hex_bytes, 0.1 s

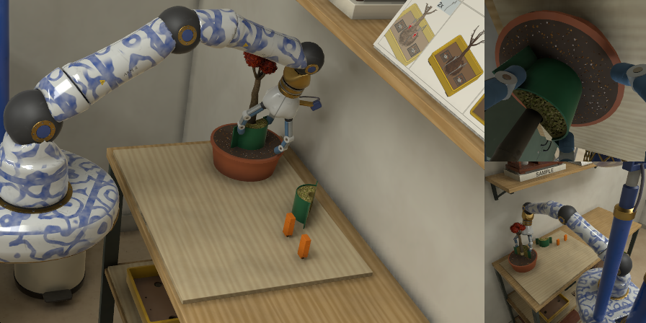R 188 941 1730, -24 93 26, -28 19 -94, 94, tips 0 -51 147, 49 29 147, -49 30 147. Base. Camera 1071, 7 51 86, 99 -14 0

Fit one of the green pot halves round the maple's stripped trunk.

83E8247768018217D05178007E58017F27F4800800800800800800800
